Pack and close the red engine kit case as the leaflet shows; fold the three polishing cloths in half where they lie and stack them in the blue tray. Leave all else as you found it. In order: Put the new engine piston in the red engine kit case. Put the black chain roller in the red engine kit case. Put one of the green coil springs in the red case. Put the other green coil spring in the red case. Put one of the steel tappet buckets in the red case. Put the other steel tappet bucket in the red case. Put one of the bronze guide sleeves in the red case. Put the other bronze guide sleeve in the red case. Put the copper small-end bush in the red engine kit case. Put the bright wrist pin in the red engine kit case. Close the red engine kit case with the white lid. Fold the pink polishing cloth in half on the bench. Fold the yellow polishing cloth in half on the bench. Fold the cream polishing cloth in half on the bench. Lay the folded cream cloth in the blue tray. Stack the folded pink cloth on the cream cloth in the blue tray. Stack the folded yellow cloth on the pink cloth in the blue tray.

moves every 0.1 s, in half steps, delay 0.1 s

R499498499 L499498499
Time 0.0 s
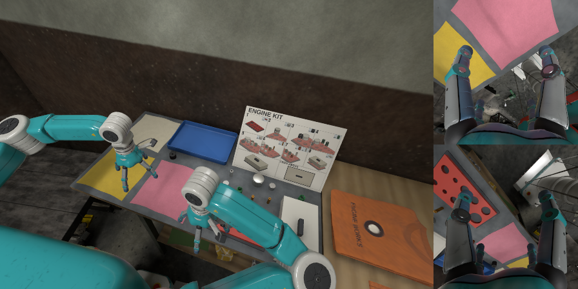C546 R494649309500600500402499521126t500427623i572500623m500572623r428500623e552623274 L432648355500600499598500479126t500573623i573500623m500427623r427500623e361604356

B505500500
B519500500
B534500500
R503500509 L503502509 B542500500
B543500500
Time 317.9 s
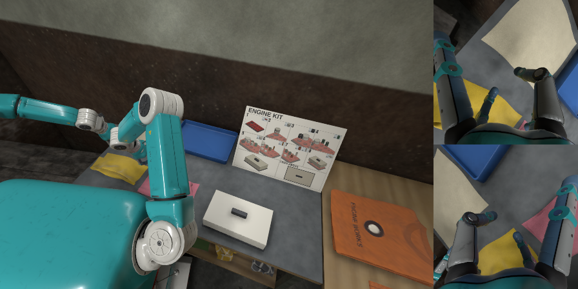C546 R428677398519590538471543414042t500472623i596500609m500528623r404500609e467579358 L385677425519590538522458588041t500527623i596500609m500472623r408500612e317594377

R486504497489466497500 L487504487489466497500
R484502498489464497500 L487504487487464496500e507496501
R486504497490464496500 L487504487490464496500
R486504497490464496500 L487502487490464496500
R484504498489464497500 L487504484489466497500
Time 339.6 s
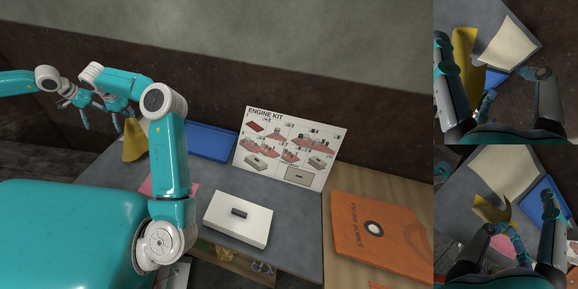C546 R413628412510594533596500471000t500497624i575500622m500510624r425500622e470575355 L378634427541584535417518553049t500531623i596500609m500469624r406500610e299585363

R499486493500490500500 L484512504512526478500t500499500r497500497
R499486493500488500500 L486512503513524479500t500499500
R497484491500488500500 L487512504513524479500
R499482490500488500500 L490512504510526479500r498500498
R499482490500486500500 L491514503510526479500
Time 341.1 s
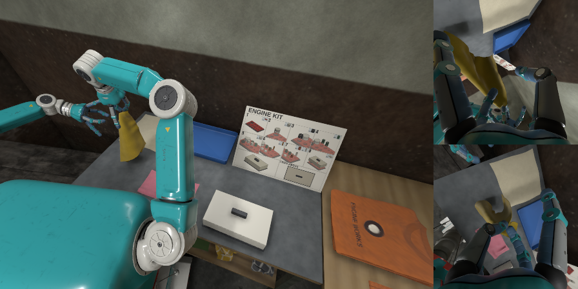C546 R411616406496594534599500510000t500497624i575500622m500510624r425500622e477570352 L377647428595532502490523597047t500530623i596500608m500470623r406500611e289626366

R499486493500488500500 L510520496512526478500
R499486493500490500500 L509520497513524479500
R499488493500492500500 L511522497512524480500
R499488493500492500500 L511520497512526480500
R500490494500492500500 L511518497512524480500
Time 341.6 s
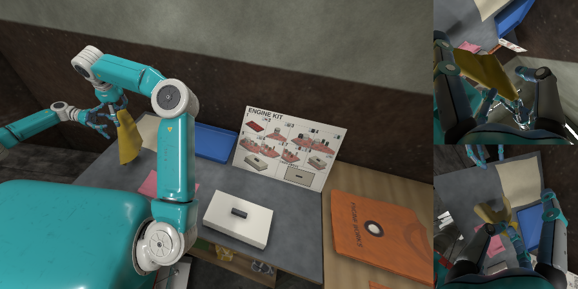C546 R411613404493594534598500520000t500497624i575500622m500510624r425500622e478570352 L380653427597512480519511598047t500530623i596500608m500470623r406500611e299639371

R500492494500494500500 L509516497510522482500
R499492496500494500500 L509514497507518485500
R499492496 L509510497507516487500
R500494497500498500500 L506506497504512490500
R500494497500498500500 L503504497503508494500
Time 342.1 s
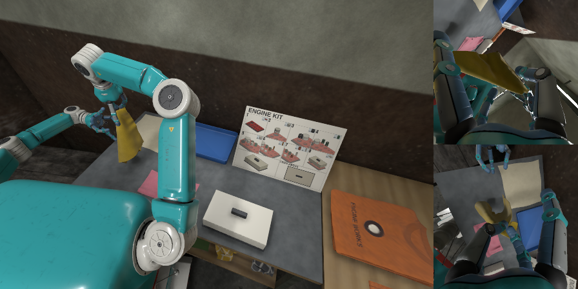C546 R411612404492594533597500524000t500497624i575500622m500510624r425500622e479570352 L381657427594501467533502594047t500530623i596500608m500470623r406500611e310646376

L501502499503504497500
R500496497 L501500499501502499500
hold
hold
hold
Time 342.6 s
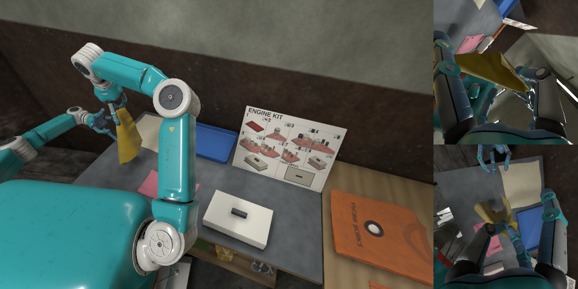C546 R411612404492594533597500524000t500497624i575500622m500510624r425500622e479570352 L381657427594500465535500594047t500530623i596500608m500470623r406500611e313646377

hold
hold
hold
hold
hold
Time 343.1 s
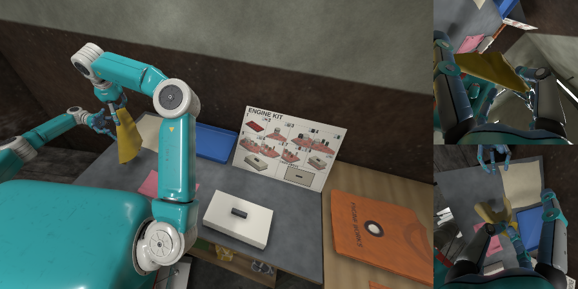C546 R411612404492594533597500524000t500497624i575500622m500510624r425500622e479570352 L381657427594500465535500594047t500530623i596500608m500470623r406500611e313646377

hold
hold
hold
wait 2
L503498497t500495500m500504500
L504496496
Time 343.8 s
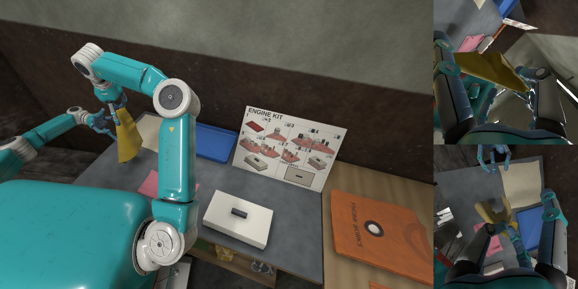C546 R411612404492594533597500524000t500497624i575500622m500510624r425500622e479570352 L382657427594500465535500594045t500529623i596500608m500470623r406500611e313646377

L509496494501500501500m500504500
L513496493501500504500t500498499m500503499
L520494489503500506500t500494498i497500503m500509497r499500499
L527492488504500507500t500499500i500500501m500502500r498500498
L533494485504500510500t500496499i498500502m500506498r499500499
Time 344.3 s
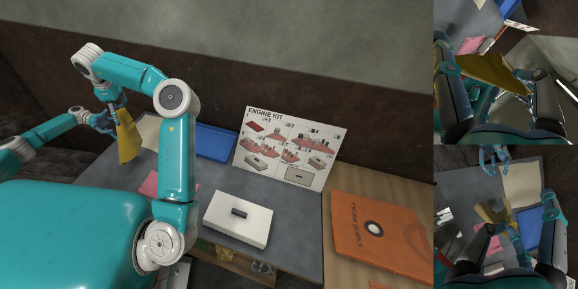C546 R411612404492594533597500524000t500497624i575500622m500510624r425500622e479570352 L387657425593506465535500593031t500522622i595500609m500478622r407500611e311645377

L537494483504500513500t500503502i501500499m500497502r497500497
L541494482506500511500t500502501
L543496481504500510500t500503501
L541498482501500507500
L538500482501500504500
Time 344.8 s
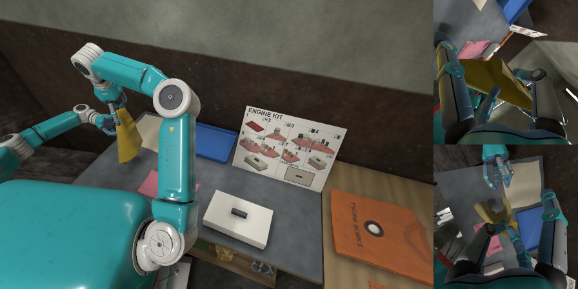C546 R411612404492594533597500524000t500497624i575500622m500510624r425500622e479570352 L397657421592515465536500593035t500525623i595500610m500476623r407500612e311643377

L533500485503500503500
L527500488
L521500490501500501500
L514500492
L509498494
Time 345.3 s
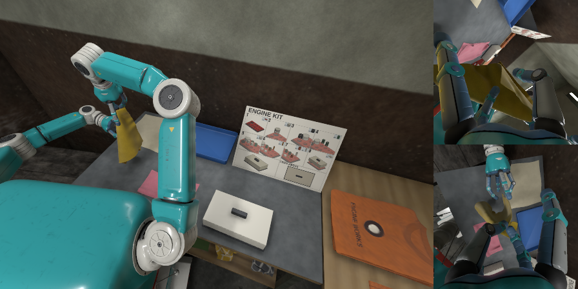C546 R411612404492594533597500524000t500497624i575500622m500510624r425500622e479570352 L404658418592517465536500593036t500525623i595500610m500476623r407500612e313643378

hold
hold
L501496499
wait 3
Lt500495500m500505500
hold
Lt500495500m500505500
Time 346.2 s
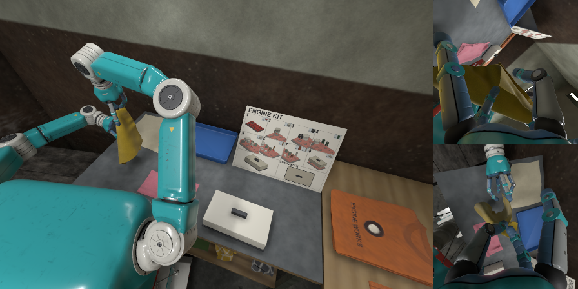C546 R411612404492594533597500524000t500497624i575500622m500510624r425500622e479570352 L405658418592517465536500593032t500523623i595500610m500477623r407500612e313643378

Lt500495500m500506500
Lt500495500m500505500
Lt500495500m500506500
Lt500495500m500506500
Lt500495500m500506500
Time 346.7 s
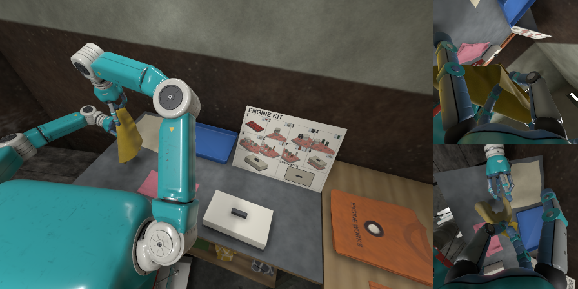C546 R411612404492594533597500524000t500497624i575500622m500510624r425500622e479570352 L405658418592517465536500593017t500515623i595500610m500485624r407500612e313643378

Lt500495500m500506500
Lt500495500m500506499
Lt500495500m500506499
Lt500495500m500506500
Lt500495500m500505500
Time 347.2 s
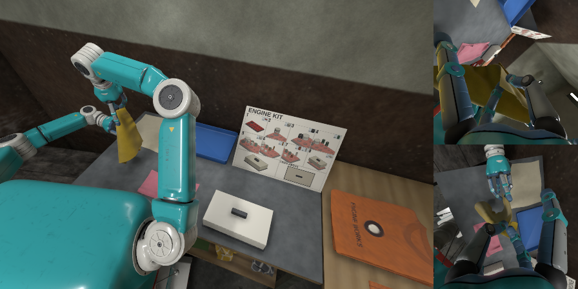C546 R411612404492594533597500524000t500497624i575500622m500510624r425500622e479570352 L405658418592517465536500593001t500508623i595500610m500493623r407500612e313643378

Lt500494500m500507502
Lt500493499m500508500
Lt500493498m500509499
Lt500491495i501500499m500515494r497500498
Lt500486492i498500502m500522489r500500499
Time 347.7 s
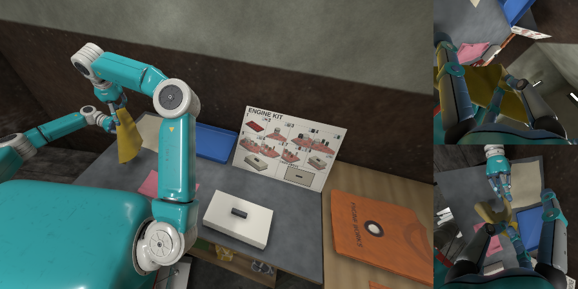C546 R411612404492594533597500524000t500497624i575500622m500510624r425500622e479570352 L405658418592517465536500593000t500506626i595500610m500493628r407500611e313643378

Lt500483489i495500504m500527485r503500502
Li493500505r505500504
Li494500505r505500504
Li494500504r505500504
Li494500504r506500504
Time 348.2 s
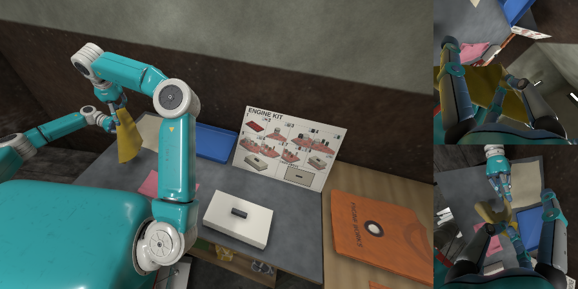C546 R411612404492594533597500524000t500497624i575500622m500510624r425500622e479570352 L405658418592517465536500593000t500507626i588500615m500495627r411500614e313643378

Lr506500504
Li495500503r506500504
L499496499500500503500i496500502r505500503
L496496499
R500496497500502500500 L492494500503500503500i497500501
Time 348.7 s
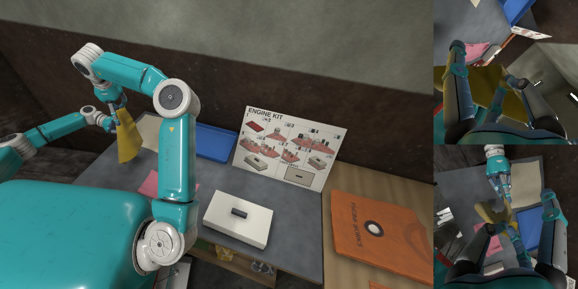C546 R411612404492594533597500524000t500497624i575500622m500510624r425500622e479570352 L404658418592518465536500593000t500507626i581500620m500495627r419500620e313643378

R501496499500504500500 L489494500504500507500i497500501r501500501
R500498500500504500500 L484492501506498509500i497500502r502500501
R501498501501506499500 L482490504506498511500i497500501r501500500
R501498501501508499500 L477488505507498513500r498500499
R503498500500508500500 L474484505508500514500r500500499
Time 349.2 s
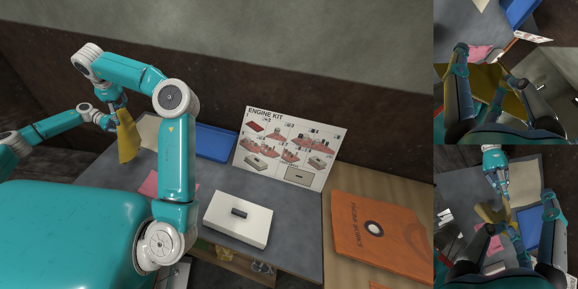C546 R411612404494594534598500519000t500497624i575500622m500510624r425500622e478569352 L400656419590527467535499594000t500507626i576500622m500495627r421500621e310638378

R503500500500510500500 L472484505510498519500r501500500
R504500501500510500500 L469480505511498520500r500500499
R503500503500510500500 L466480505511498520500r502500501
R503502503500512500500 L467478507511498520500r504500502
R503504503500514500500 L467474507511498523500r504500502
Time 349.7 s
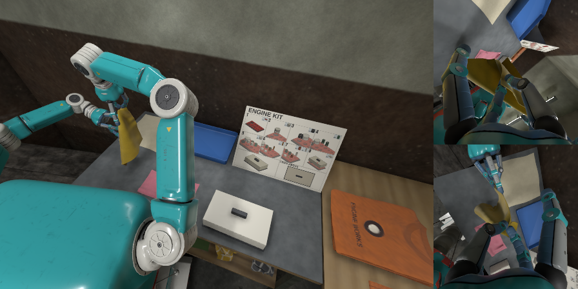C546 R412613405496594534599500511000t500497624i575500622m500510624r425500622e477569352 L392653421585544472534496594000t500507626i575500622m500495627r421500620e305628377

R504506501500514500500 L466474505512498524500
R504506501500514500500 L467472507512498524500
R504508504500514500500 L469472505512498524500
R504508504500514500500 L470470504514498526500
R504510504500514500500 L472470502514498526500
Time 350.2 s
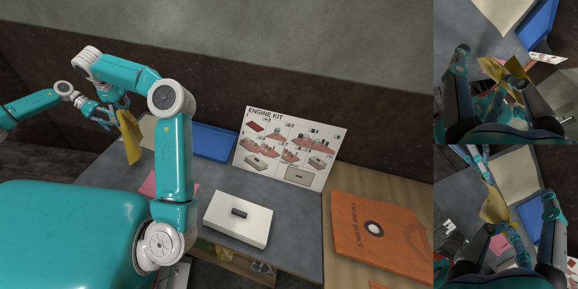C546 R413615407501594534600500497000t500497624i575500622m500510624r425500622e476570352 L383647423573565479533492594000t500507626i575500621m500495627r424500622e302616375

R503512503500514500500e496496501 L475468503514498526500e497450491
R504514504500514500500 L475468503514496526500
R506514503501514499500 L479468501514498526500
R506516503500512500500 L482472498512498524500
R504516504501512501500 L486470500512498524500
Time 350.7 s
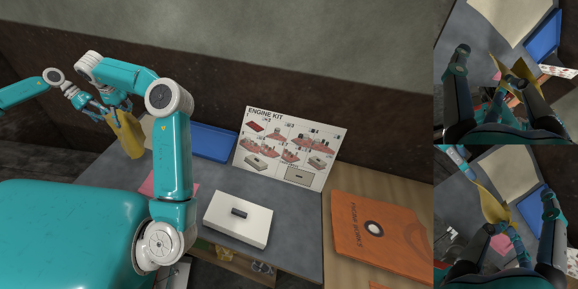C546 R415620408506594534599499484000t500497624i575500622m500510624r425500622e474570353 L376640425556582490533488594000t500507625i575500621m500495627r424500622e302604373

R503516503501514501500 L487472498511498523500
R503516503500512500500 L490472496512498521500
R503516503500512500500 L490474496511498520500
R503516503500512500500 L494476497510498519500
R503514503500510500500 L499478496510498519500
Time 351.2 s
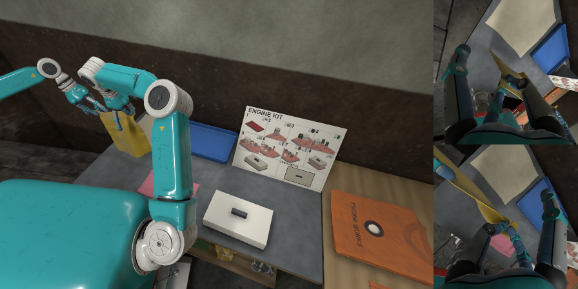C546 R416625410509594533596500473000t500497624i575500622m500510624r425500622e473572354 L373634425539592501534485593000t500507625i575500621m500495627r424500622e304596372

R503512503500508500500 L499480496508498517500
R503510500500508500500 L497482494508498514500
R503510500500506500500 L499484496507498513500
R501508499501506499500 L499486496506500509500
R500506500 L501492496504500507500
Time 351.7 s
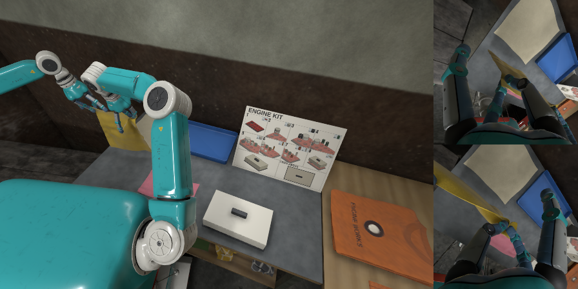C546 R416629410511594532594500466000t500497624i575500622m500510624r425500622e472573355 L372630424525596508535483592000t500507625i575500621m500495627r424500622e307591372

R500502500500502500500 L500494497
R501500499 L500494497500500503500
hold
hold
hold
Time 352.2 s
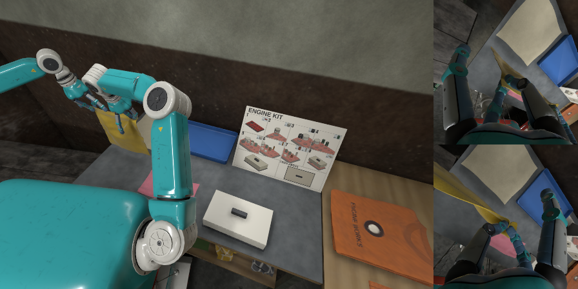C546 R417630411512594532594500465000t500497624i575500622m500510624r425500622e472573355 L372629424522597509535483592000t500507625i575500621m500495627r424500622e308591372

hold
hold
hold
hold
hold
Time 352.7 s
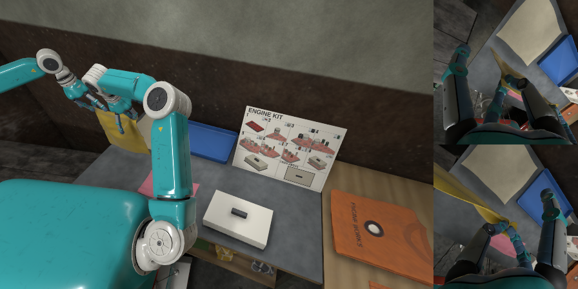C546 R417630411512594532594500465000t500497624i575500622m500510624r425500622e472573355 L372629424522597509535483592000t500507625i575500621m500495627r424500622e308591372

hold
hold
hold
hold
hold
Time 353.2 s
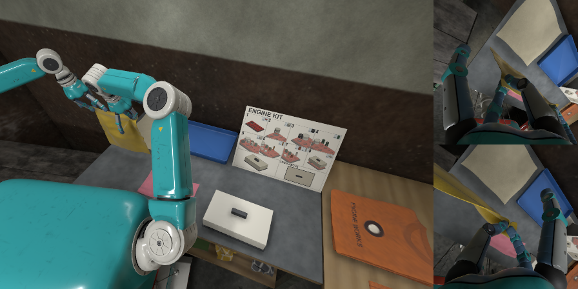C546 R417630411512594532594500465000t500497624i575500622m500510624r425500622e472573355 L372629424522597509535483592000t500507625i575500621m500495627r424500622e307591372

hold
hold
hold
hold
hold
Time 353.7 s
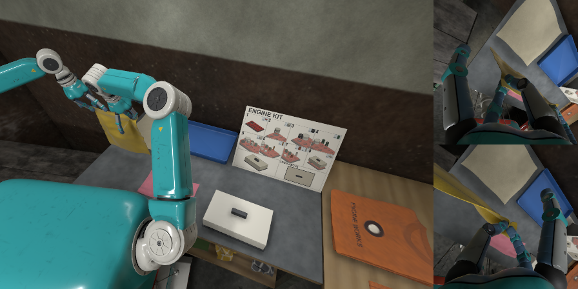C546 R417630411512594532594500465000t500497624i575500622m500510624r425500622e472573355 L372629424522597509535483592000t500507625i575500621m500495627r424500622e307591372

hold
hold
R500500497 L500498497
R499502496 L500502497
R499508496 L499508496
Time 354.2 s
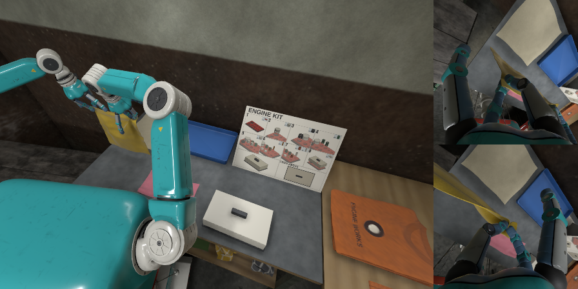C546 R417630411512594532594500465000t500497624i575500622m500510624r425500622e472574355 L372629424522597509535483592000t500507625i575500621m500495627r424500622e307591372

R497514494 L499514493
R497524491497500500500 L497522489499500501500
R496530487 L495528486
R493534479496502501500 L492532477497500500500
R488534470494500503500 L488532467497500500500
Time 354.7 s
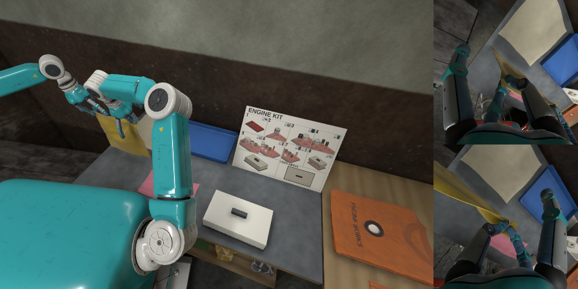C546 R416637409512594531594500465000t500497624i575500622m500510624r425500622e472576356 L371636422522597509535484592000t500507625i575500621m500495627r424500622e304594371

R485534462493500504500 L486532460496500501500
R485536459491500503500 L485536459
R485536459491500503500 L485536459497500503500
R483536460491500503500 L485538459496500501500
R485536459493500504500 L486538460
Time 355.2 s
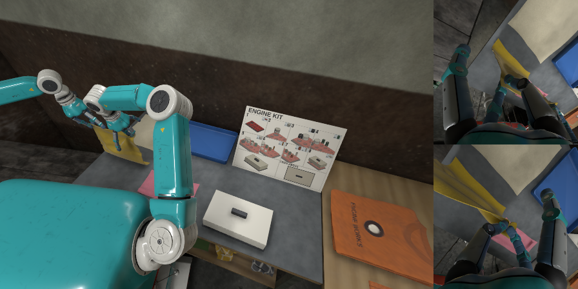C546 R412647398509597524593500465000t500497624i575500622m500510624r425500622e472578358 L367646412520598506535487593000t500507625i575500621m500495627r424500622e297597367

R485538459493500504500 L483538460496500501500e478504483
R485538459493500501500e489508503 L485538459
R485538459493500501500e486508503 L486536460496500501500
R483538460494500503500e490510504 L483538460
R485538462493500504500 L485538462496500501500
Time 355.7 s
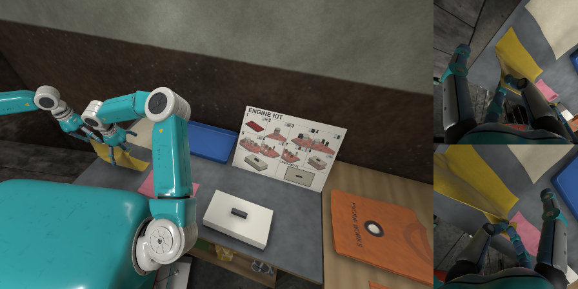C546 R408658387507598517594500465000t500497624i575500622m500510624r425500622e470581359 L363657401520598502535491593000t500507625i575500621m500495627r424500622e290599363

R486534463494500503500 L486536463
R488532464494500503500 L488532464
R489528469494500503500 L489526469499500501500
R492522474496500501500 L492522474
R493516482497500500500 L493516482497500500500
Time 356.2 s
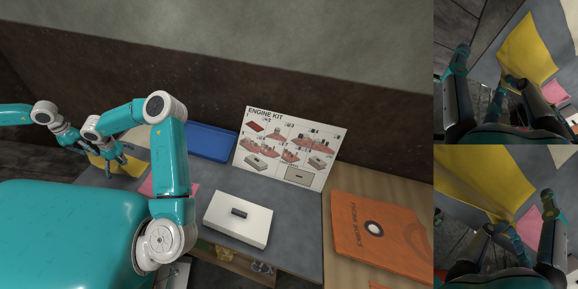C546 R404667378504599512593500465000t500497624i575500622m500510624r425500622e467584361 L360666392518598500536493593000t500507625i575500621m500495627r424500622e286601359

R495512486497500500500 L495510486497500500500
R497506491 L497506491
R500502494 L499502496
hold
hold
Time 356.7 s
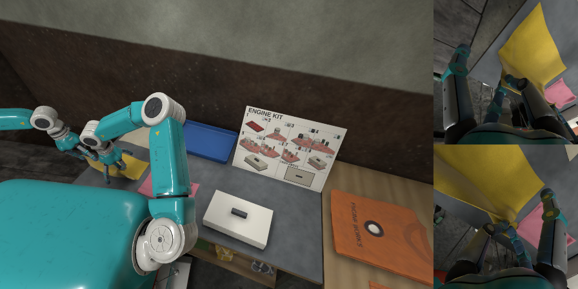C546 R403670376504599510593500464000t500497624i575500622m500510624r425500622e466585361 L359669390518598499535495593000t500507625i575500621m500495627r424500622e286602359

L500498497
hold
hold
hold
R499498499
R499500499499500501500 L500502497
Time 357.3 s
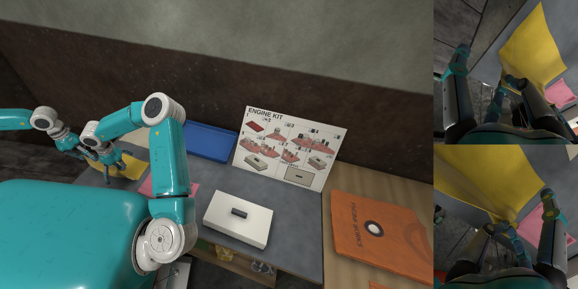C546 R403670376504599510593500464000t500497624i575500622m500510624r425500622e466585361 L359669389518598499535495593000t500507625i575500621m500495627r424500622e285602359

R500506497 L500506497499500501500
R500510497499500501500 L500510500
R500516497496500501500 L500516503499500501500
R499518501496500501500 L501520507496500501500
R503520511496500501500 L507518516493500501500
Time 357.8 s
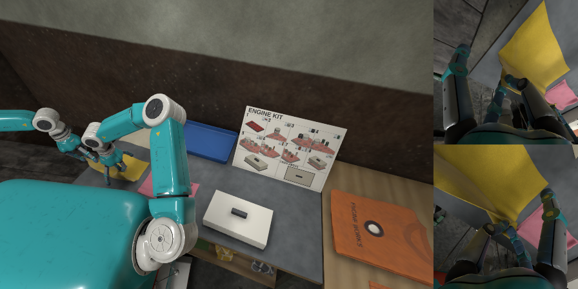C546 R403673375503600507593500464000t500497624i575500622m500510624r425500622e467588362 L359672390517598497536496593000t500507625i575500621m500495627r424500622e287604361

R508520520496500501500 L511516526491500503500
R512516527496500501500 L511516531493500504500
R514514531496500501500 L511514534493500504500
R511514531496500501500 L511514534490500504500
R511516531497500503500 L512514533490500504500
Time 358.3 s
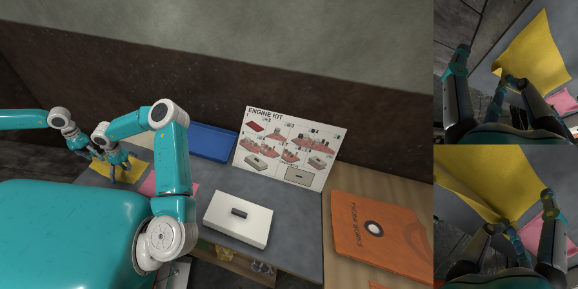C546 R406679382502600503593500464000t500497624i575500622m500510624r425500622e469595365 L361677398515598489536505593000t500507625i575500621m500495627r424500622e294608369

R511516531497500503500 L512516533490500504500
R512514530 L511516534490500504500
R512516530 L510516533490500504500
R511516531500500500500 L511516531490500504500
R510516530 L511518531490500504500
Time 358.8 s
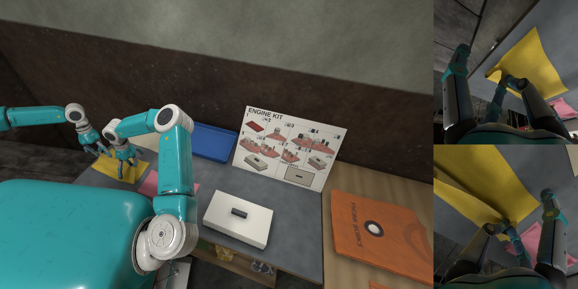C546 R409684391500600501593500464000t500497624i575500622m500510624r425500622e471601367 L364682407511597479535516592000t500507625i575500621m500495627r424500622e304613376

R511516528 L512518533490500504500t500483490
R511514528500500500500 L511516531490500504500
R511512526 L508514528490500504500
R508510523 L507512524491500503500
R507508518500500500500 L507510521493500504500
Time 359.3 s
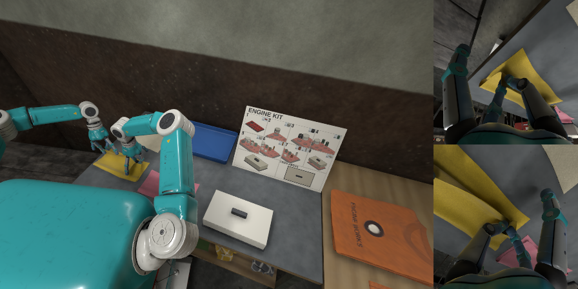C546 R411688399500600501593500464000t500497624i575500622m500510624r425500622e471606368 L367688415507595470535526590000t500506625i575500621m500495627r424500622e315619382

R505504514 L504508516494500503500
R504500510 L504504510496500501500
R501500504 L501502504
R501498501 L500500503
hold
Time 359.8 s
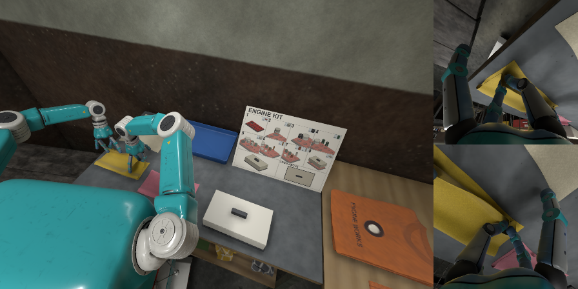C546 R412690402500600501593500464000t500497624i575500622m500510624r425500622e471608369 L368690418506594465534531589000t500506625i575500621m500495627r424500622e320621383

hold
hold
R501504499t500510493i502500499m500483490r498500499 L500496500t500485491i502500499m500522488r498500499
R503512497t500498497i510500495m500495495r490500495 Lt500496495i510500495m500509494r490500495
R504512496t500485499i516500490m500510499r484500490 L500496503t500509498i513500493m500491498r488500494
R504504496t500481500m500516500 L501496504t500513499i517500489m500483498r486500491
